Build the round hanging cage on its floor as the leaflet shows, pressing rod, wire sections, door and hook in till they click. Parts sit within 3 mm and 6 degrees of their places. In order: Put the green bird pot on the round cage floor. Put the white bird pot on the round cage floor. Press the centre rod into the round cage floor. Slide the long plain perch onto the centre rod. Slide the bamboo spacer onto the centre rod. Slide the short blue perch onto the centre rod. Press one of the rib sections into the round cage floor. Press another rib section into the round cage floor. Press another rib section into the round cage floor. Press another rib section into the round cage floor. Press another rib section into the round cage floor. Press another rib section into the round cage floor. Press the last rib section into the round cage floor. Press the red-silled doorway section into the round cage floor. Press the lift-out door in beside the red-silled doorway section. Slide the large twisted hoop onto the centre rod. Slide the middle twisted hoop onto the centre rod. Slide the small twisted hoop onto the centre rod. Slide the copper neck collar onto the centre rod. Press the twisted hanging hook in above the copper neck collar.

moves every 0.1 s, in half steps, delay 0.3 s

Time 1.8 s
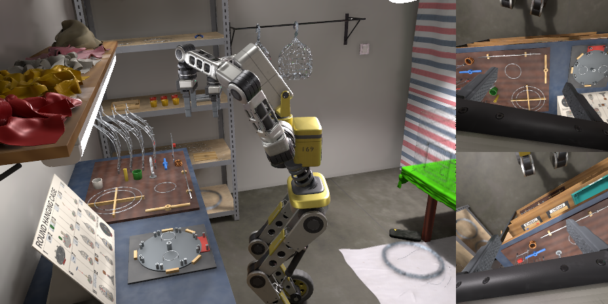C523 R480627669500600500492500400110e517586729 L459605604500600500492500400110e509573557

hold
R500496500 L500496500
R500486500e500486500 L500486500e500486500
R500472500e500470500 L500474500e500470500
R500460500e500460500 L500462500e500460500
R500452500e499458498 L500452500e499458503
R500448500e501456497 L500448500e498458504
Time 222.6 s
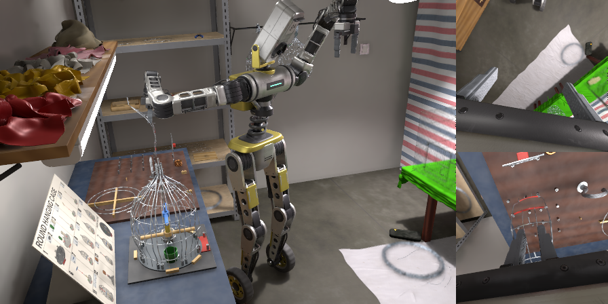C523 R397643696483599497521500402021e427607634 L618569659500600500575500566110e616537727

R557500387498500501500
R557500387
R555500388
R555500388e633478435
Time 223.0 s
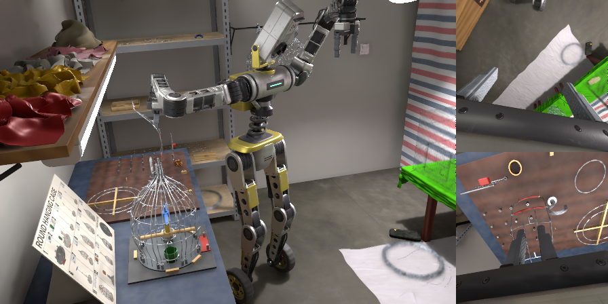C523 R409642672483599497521500402021e442599610 L618569659500600500575500566110e615537727

R555500388e642492446
R555500388
R554500389
R554498389498500501500
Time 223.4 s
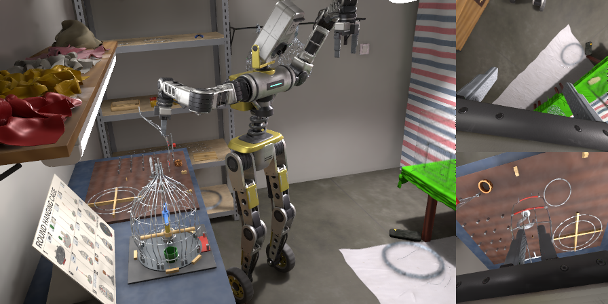C523 R421643647483598496521500402021e469592592 L618569659500600500575500566110e615537727

R555498388
R555500388
R555500388
R555500388498498501500
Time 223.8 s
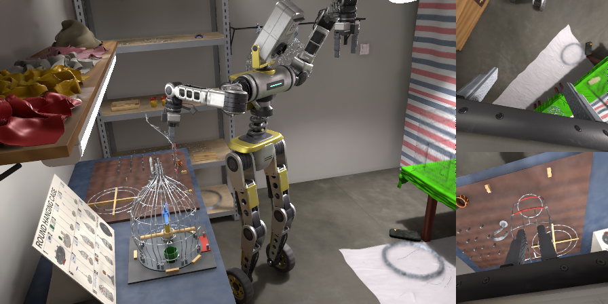C523 R433642623482598496521500402021e501593587 L618569659500600500575500566110e615537727

R555500388
R554502389
R554502389
R554502389498500501500
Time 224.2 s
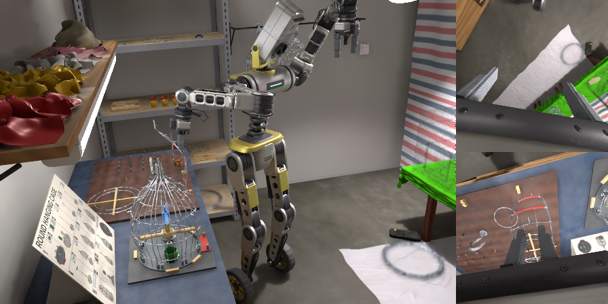C523 R446643598481598496522500402021e525597592 L618569659500600500575500566110e615537727

R553500387
R547500385
R542502384
R534502382498500501500
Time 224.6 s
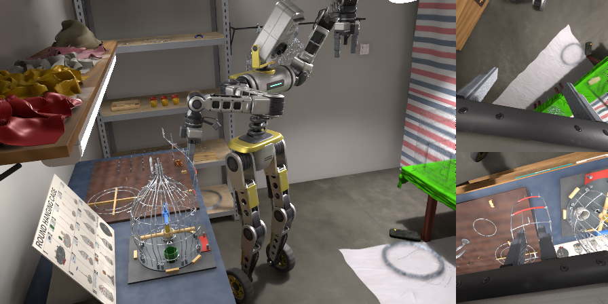C523 R457643574481598496522500402021e535601597 L618569659500600500575500566110e615537727

R528502380
R525502379
R523502383
R506502398
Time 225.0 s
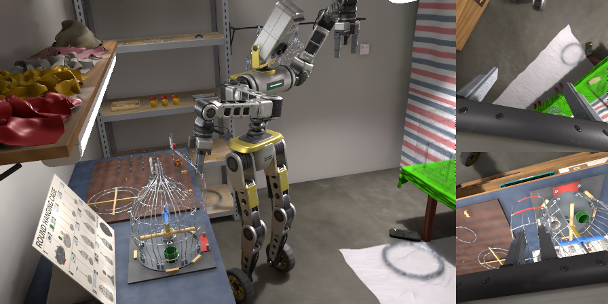C523 R467644548480598496522501402021e534602596 L618569659500600500575500566110e615537727

R486506420
R467510450
R457510474
R467506491498502501500
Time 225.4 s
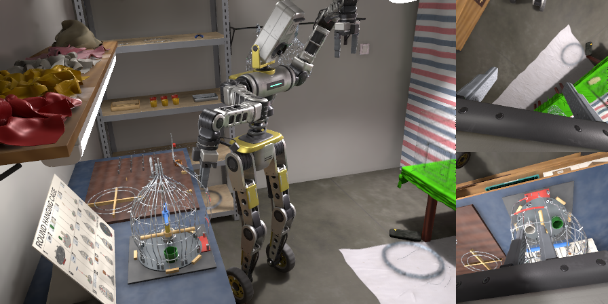C523 R470645525480598497522501402021e519601590 L618569659500600500575500566110e615537727

hold
hold
hold
R492502498498498501500
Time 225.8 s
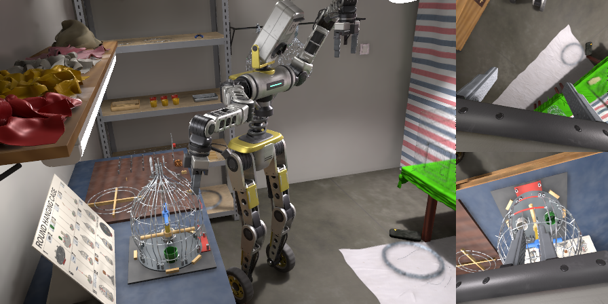C523 R464647520480598496521500402021e507601587 L618569659500600500575500566110e615537727

R488504495496498500500
R492508498
R497510499
R500516500
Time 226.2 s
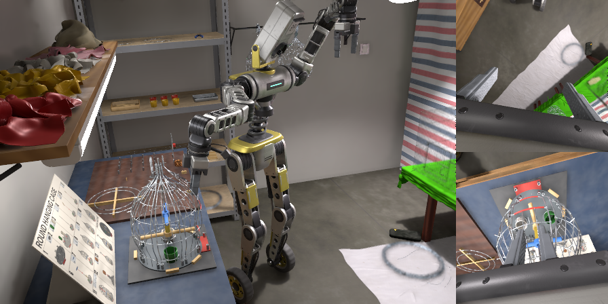C523 R463647520480598495522499403021e507601587 L618569659500600500575500566110e615537727

R500520500
R500522500
R500518500
R500510500
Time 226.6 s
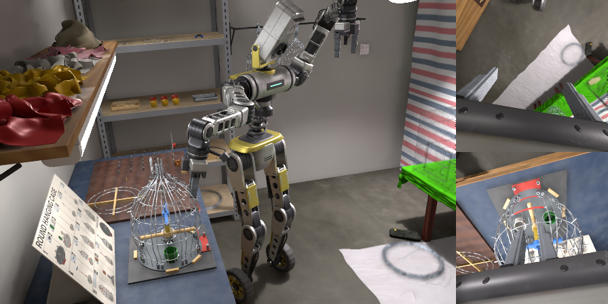C523 R462650520480598494522498402021e507603587 L618569659500600500575500566110e615537727

hold
hold
hold
R500512500
R500522500502500499500
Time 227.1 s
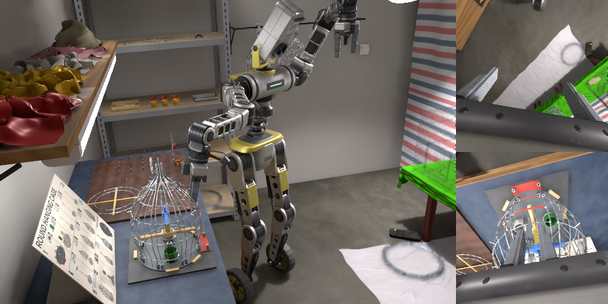C523 R463653520480598494522498403021e507605587 L618569659500600500575500566110e615537727

R501532497
R500540496
hold
R499538498
R499538498e499508498
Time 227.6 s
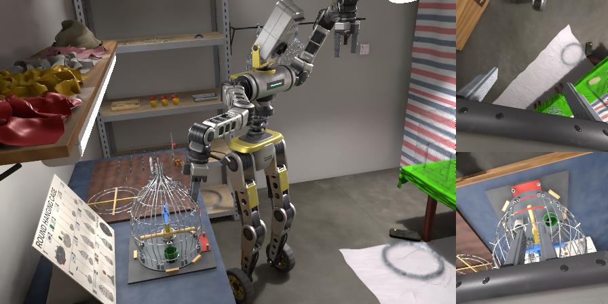C523 R463653520479598493522498403021e506605587 L619569660500600500575500566110e616537727

hold
hold
R499528498
R499518498
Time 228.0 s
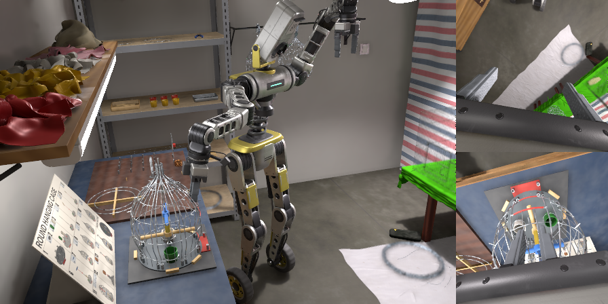C523 R463653520479598493522497403021e506605587 L619569660500600499575501566110e616537727

R500508500
R498500501503500501510
R498498501501500502505
hold
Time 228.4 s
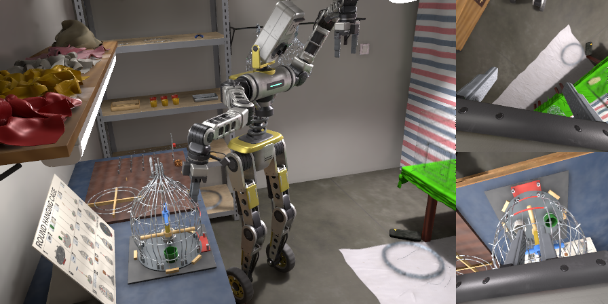C523 R463653520480598493522498402021e506604587 L618569659500600500575500566110e615538727

hold
R500496500
R505478501
R511460503
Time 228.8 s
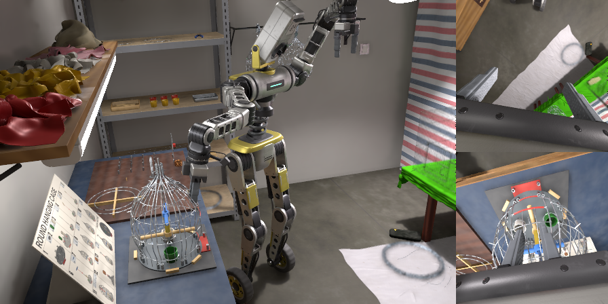C523 R463653520479598493522498403026e507604587 L618569659500600500575500566110e615538727

R522458510
R527462519500500500540
R512462537502500499540
R484462557503500501540e544482512
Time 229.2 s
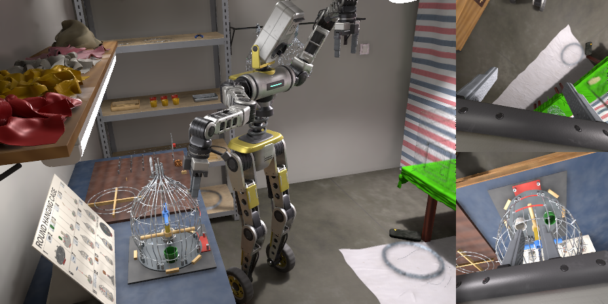C523 R464647520479598494522498402026e508602587 L618569659500600500575500566110e615538727

R457470578502500503533
R439480590
R429492598502502503500
R428504599502502503500e512504505
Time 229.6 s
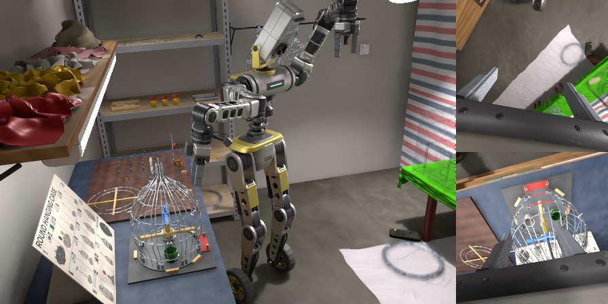C523 R464639530479598494522499403083e517599589 L618569659500600500575500566110e615537727

R426510600500500504500
R427514602
R427516602502500503500
R428516599500502504500
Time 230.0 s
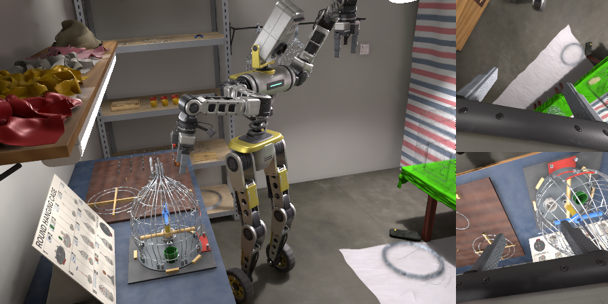C523 R449638551477597494522499402092e522599591 L618569659500600500575500566110e615537727

R428514599500502504500
R428514599
R428516599499500503500
R428516599500500504500e434490489
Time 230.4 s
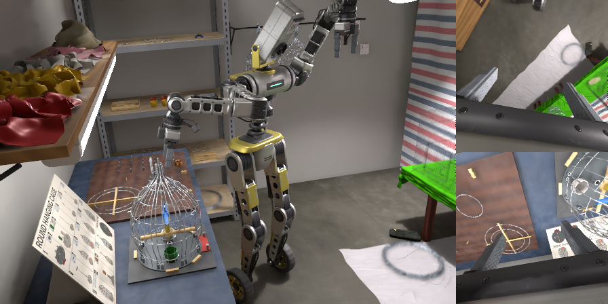C523 R434641573474596494521499402092e519600590 L618569659500600500575500566110e615537727

R428514599500500504500
R429514598
R429514598500500504500
R432514599
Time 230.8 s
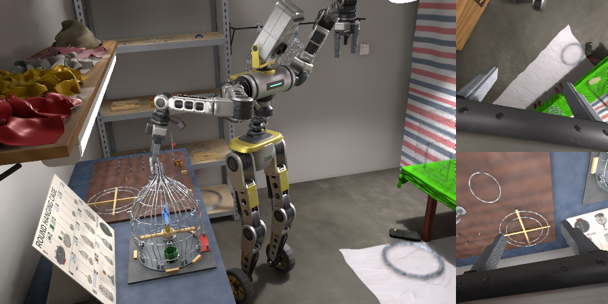C523 R418644595472596493521500402092e506599587 L618569659500600500575500566110e615537727

R445514601500500504500
R462514603
R487514606499500503500
R510514610500502504500
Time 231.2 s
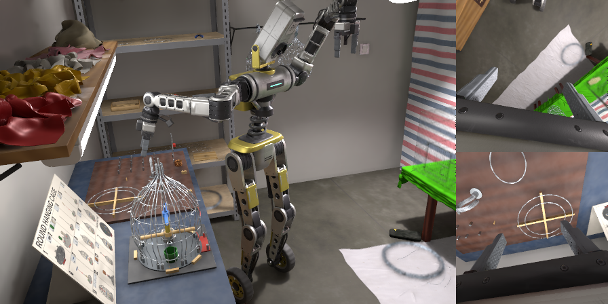C523 R403647616470595493521500402092e486598587 L618569659500600500575500566110e615537727

R528514613500502504500
R536514615499500503500
R538514614499500503500
R538514614500500504500
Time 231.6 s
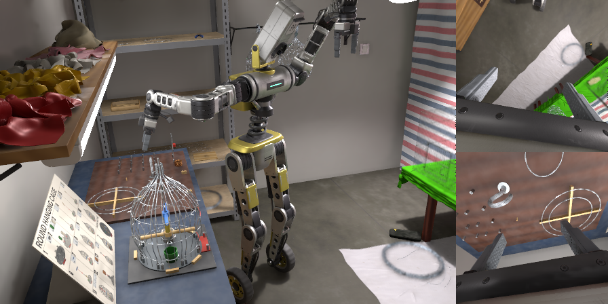C523 R402650640467594493521500402092e471598591 L618569659500600500575500566110e615537727

R540514613
R540514613499500503500
R540516613499500503500
R538514614
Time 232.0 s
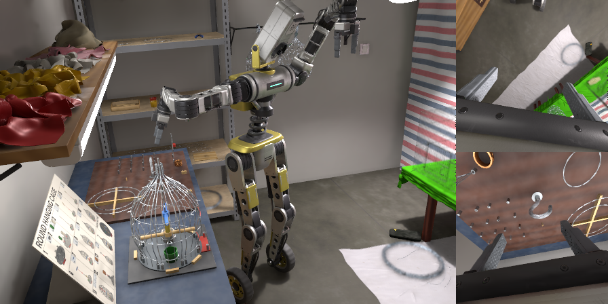C523 R410654665464593492521500402092e455599599 L618569659500600500575500566110e615537727

R536514606501500502500
R533512594500500504500
R525508568
R515506542
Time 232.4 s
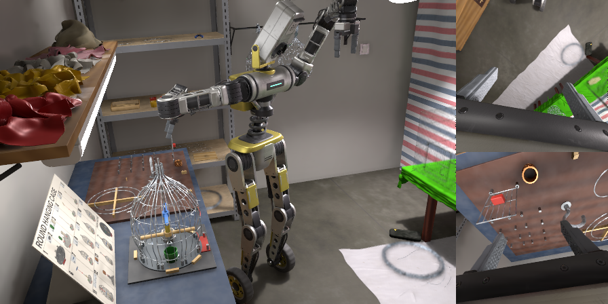C523 R418657690463592492521500402092e435604619 L618569659500600500575500566110e615537727

R505504518
hold
R500500500
hold
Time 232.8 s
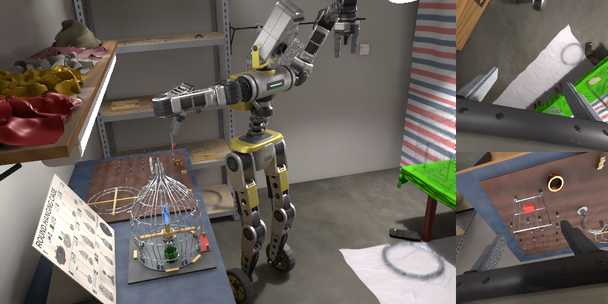C523 R423658703461592492521500402092e426607637 L618569659500600500575500566110e615537727

R498502501
R492516498
R485534495
R482544492
R481544495
R487532498
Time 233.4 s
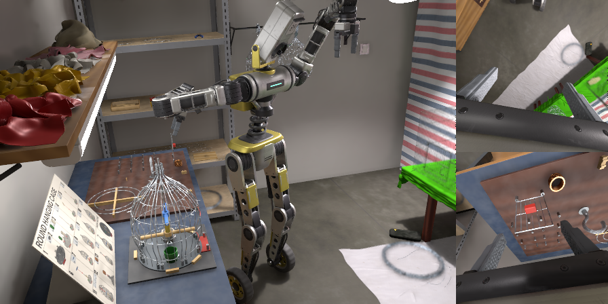C523 R422660703461592492521500402092e426608637 L618569659500600500575500566110e615537727

R493514500
R497504499
R500502500
hold
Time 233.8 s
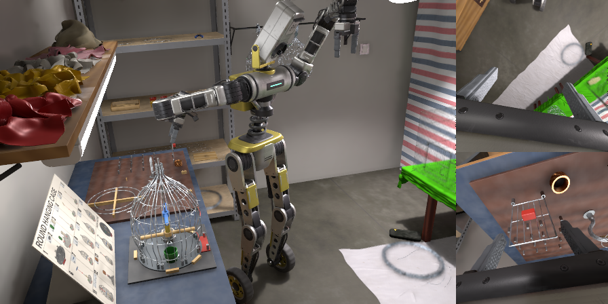C523 R419668702461592492521500402092e427610636 L618569659500600500575500566110e615537727

R500500500500500500460
R500500500500500500460
R500500500500500500460
R500500500500500500490
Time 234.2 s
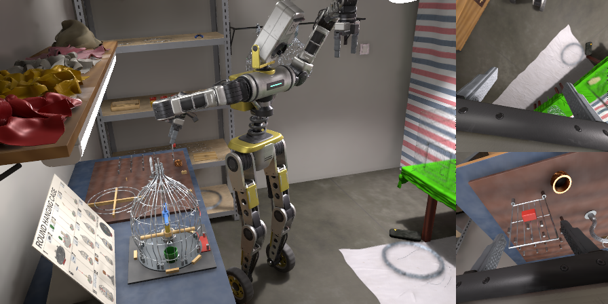C523 R418669702461592492521500402092e427610636 L618569659500600500575500566110e615537727

R500500500500500500490
R500500500500500500490
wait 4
R502480499
R503460494
R508450470
R510446441
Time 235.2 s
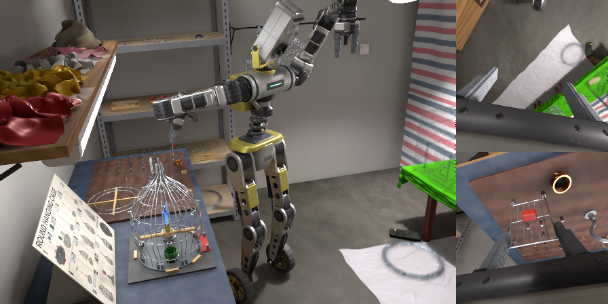C523 R418669702461592492521500402073e427610636 L618569659500600500575500566110e615537727

R499444418
R484446401
R472448394
R464448394
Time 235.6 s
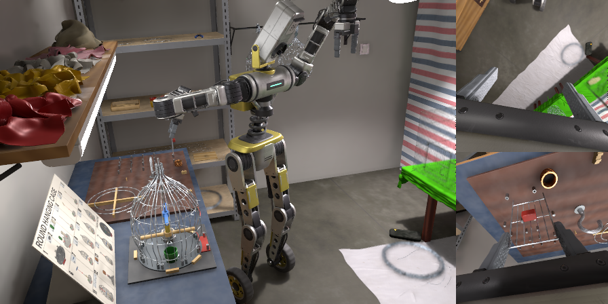C523 R420659695461592492521500402073e430606628 L618569659500600500575500566110e615537727

R462450393
R460454394e585502435
R461466391e583506448
R460482389499500498500
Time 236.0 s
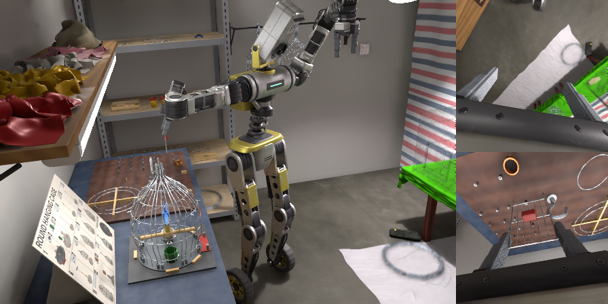C523 R415647673461592492520500402073e446601606 L618569659500600500575500566110e615537727

R458496386
R458508386
R466516388
R480516394
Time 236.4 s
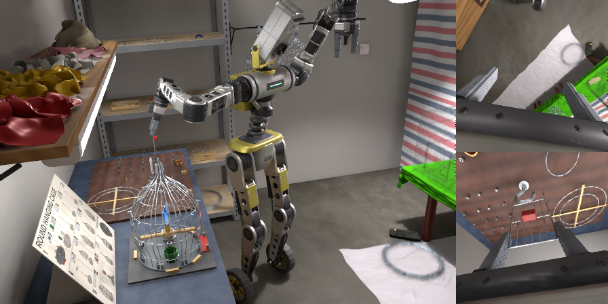C523 R406640649462592492521500402073e465601593 L618569659500600500575500566110e615537727

R512516408
R545516426
R579516441500498500500
R603516450
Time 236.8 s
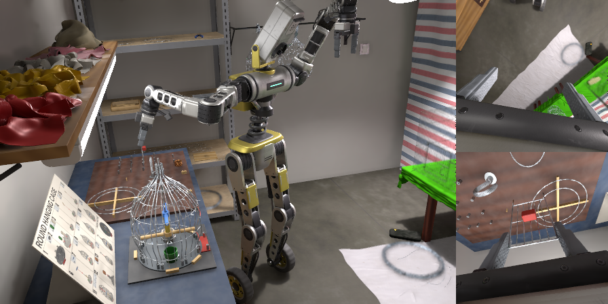C523 R399643625462592492521500402073e478601589 L618569659500600500575500566110e615537727

R613516456
R616516457e638524524
R616516457
R615518455
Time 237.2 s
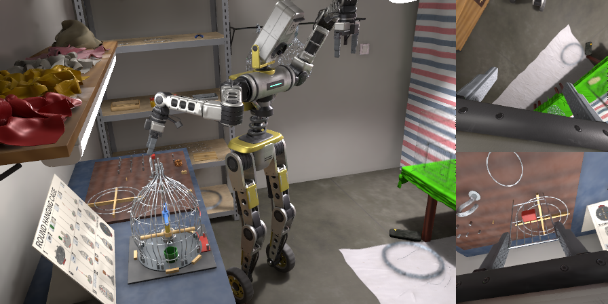C523 R414646611462592492521500402073e501603586 L618569659500600500575500566110e615537727

R608518447
R598516437
R579516420
R563516404
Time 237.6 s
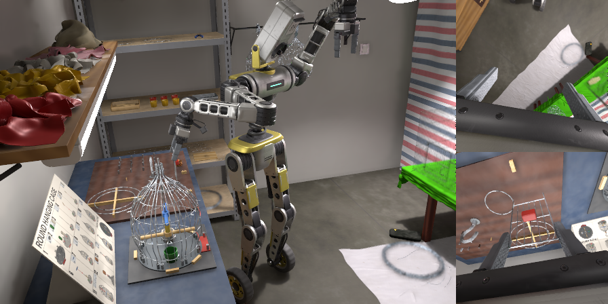C523 R439650601462592492521500402073e531608595 L618569659500600500575500566110e615537727

R549518393
R543518386499500498500
R541516382
R538516381
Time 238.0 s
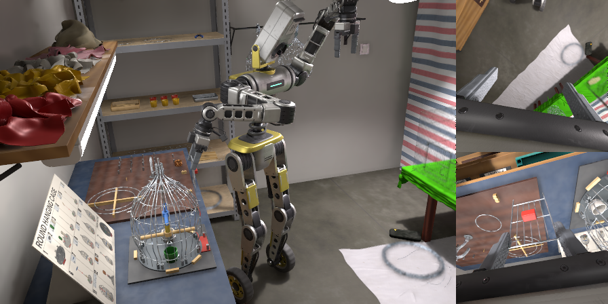C523 R457653584462592492521500402073e547611607 L618569659500600500575500566110e615537727

R538516381
R538516381499500498500
R539516383
R534514386
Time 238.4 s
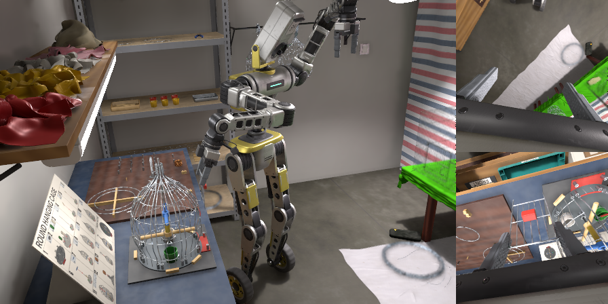C523 R466657559463592492521501402073e545613605 L618569659500600500575500566110e615538727

R517512400
R497510419
R475508448
R460504475
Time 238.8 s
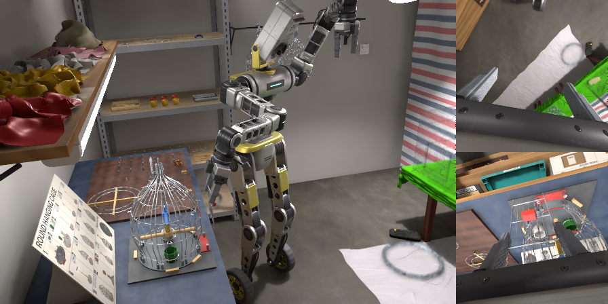C523 R475661534463593493521501402073e535614598 L618569659500600500575500566110e615538727

R469502490
Re494490497
hold
hold
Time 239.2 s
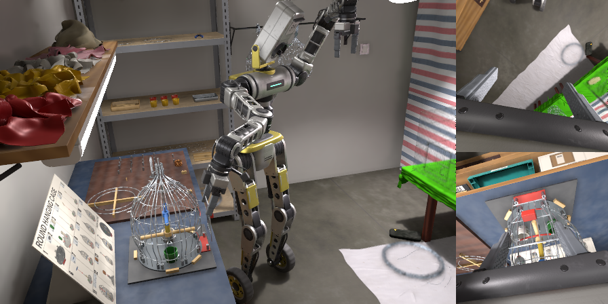C523 R471663522463593492521500402073e522614591 L618569659500600500575500566110e615538727

R495502499
R491504496
R492506498
R497510499
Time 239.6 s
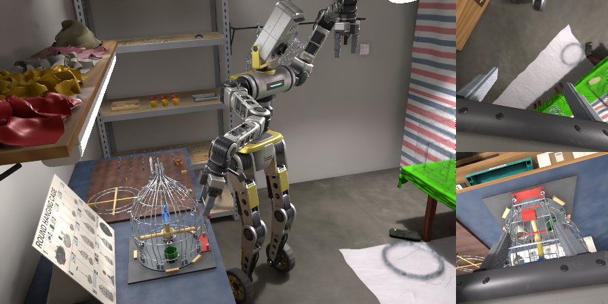C523 R470663521463593492521500402073e521613591 L618569659500600500575500566110e615538727

R502516499
R502520499
R500520500
R499518498
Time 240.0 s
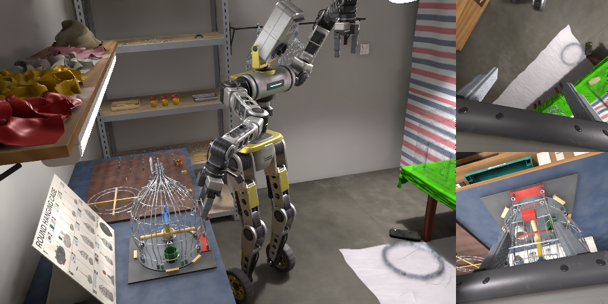C523 R469664521463593492521500402073e520613591 L618569659500600500575500566110e615538727

R500512500
R500504500500500500500
hold
hold
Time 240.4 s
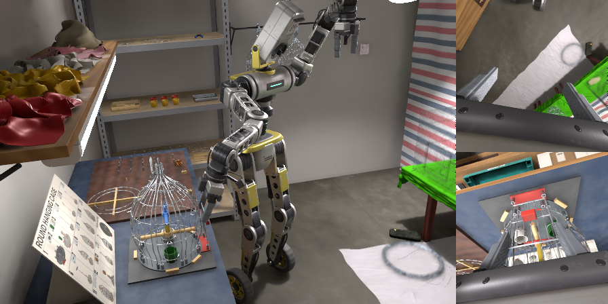C523 R469669521463593492521500402073e519616591 L618569659500600500575500566110e615538727

R500510500
R502518499502500499500
R502526499
R502532499
R502534499
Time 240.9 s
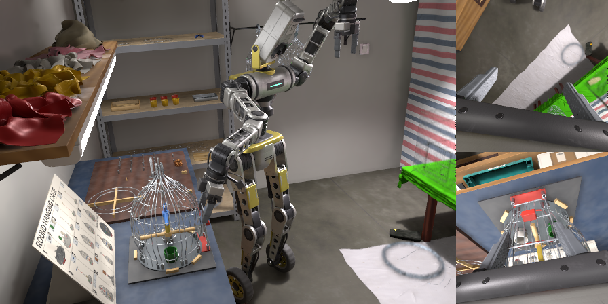C523 R469669521463593492521500402073e519616591 L618569659500600500575500566110e615538727

hold
hold
R502524499
R499516498
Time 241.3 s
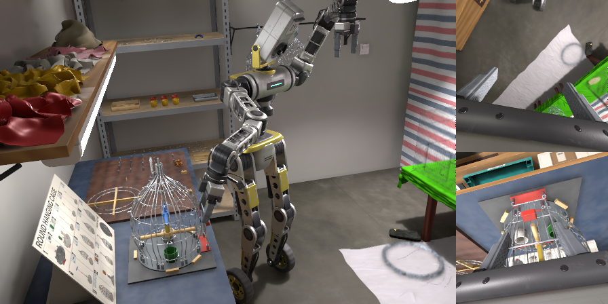C523 R469669521463593492521500402073e518616591 L619569660500600500575500566110e615538727

R499508498
R499500498500500500515
R500498500
hold
R500498500
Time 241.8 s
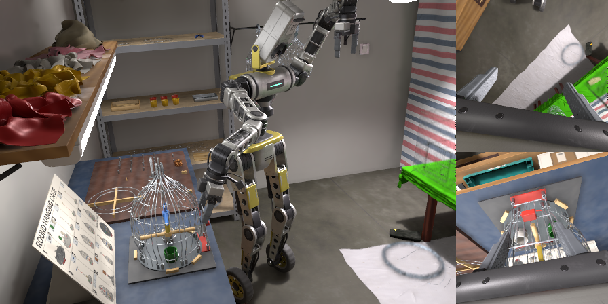C523 R469669521463593492521500402073e518616591 L618569659500600500575500566110e615538727

R502496499
R508480502
R518460503
R529448506
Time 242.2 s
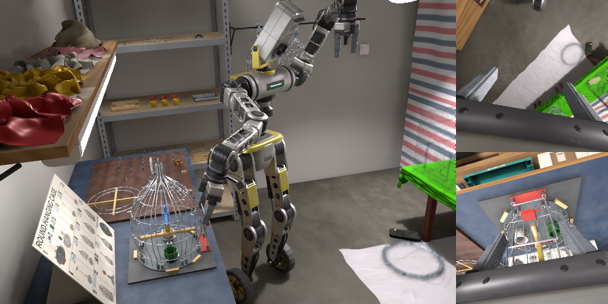C523 R469669521463593492521500402088e519616591 L618569659500600500575500566110e615538727

R534444511500500500460
R525440520501500497460
R507438533500500496460e534464511
R477440552499500491466e528460509
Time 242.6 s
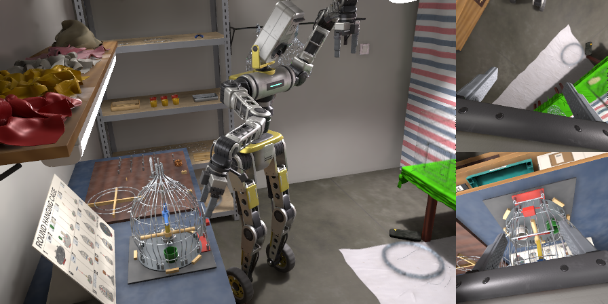C523 R472661521463593492521500402088e522613591 L618569659500600500575500566110e615538727

R451448572500502488500e520460507
R433466584501502486500
R427484590500502484500
R425504591502504483500
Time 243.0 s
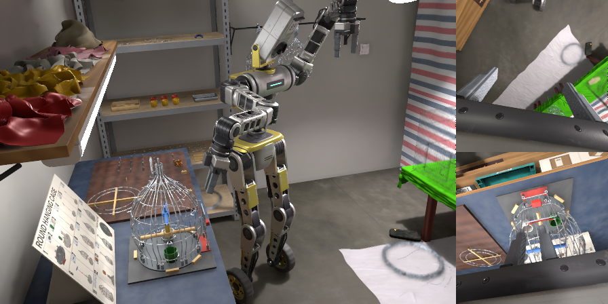C523 R474648529467594491521499402014e530605594 L618569659500600500575500566110e616537727

R428518587502502483500e472480488
R432538583500502484500
R436556578499502487500
R439572574500502488500
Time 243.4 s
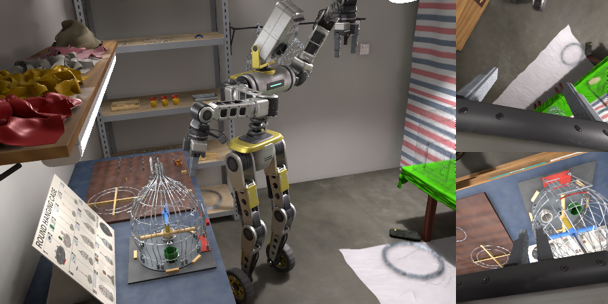C523 R459644548478597492519496402014e529600594 L618569659500600500575500566110e615538727

R443582570502502487500
R441586562500502488500
R438584552498500489500
R434578533500500493500
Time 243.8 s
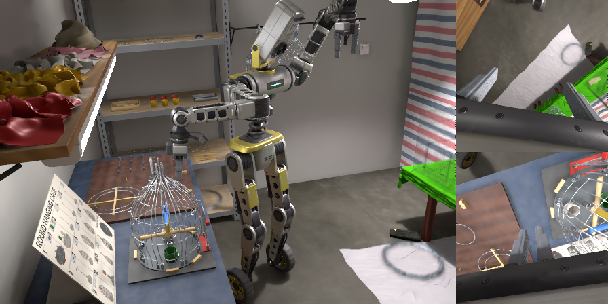C523 R444655565489599491518493402014e520600590 L618569659500600500575500566110e616537727

R435568512
R451550498
R467530496
R485512497
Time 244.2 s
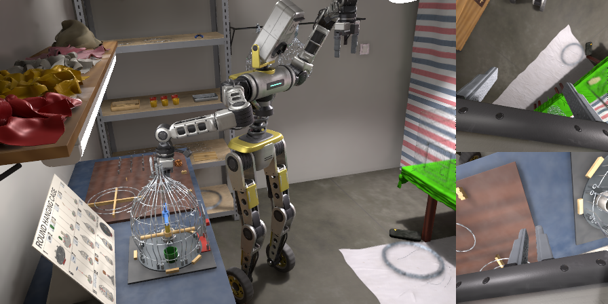C523 R431674576497600492517492402014e503606587 L618569659500600500575500566110e616537727

hold
R500500500499500498500
hold
hold
